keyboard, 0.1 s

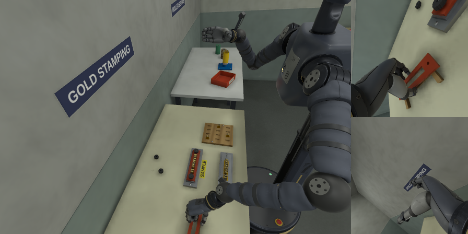R 169 269 887, -27 -17 -95, -93 -20 31, 96, tips 15 -12 123, 21 106 124, 4 106 125, -13 107 122, -28 104 102. L 10 854 309, -12 92 -37, 95 0 -32, 25, tips 15 -18 125, 15 -72 125, 6 -44 73, -10 -40 65, -22 -39 59. Base. Camera 1726, -6 65 76, 100 9 0

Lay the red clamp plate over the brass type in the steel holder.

L> d1 r4 x16 thumb 0 -2 0 index 0 2 -1
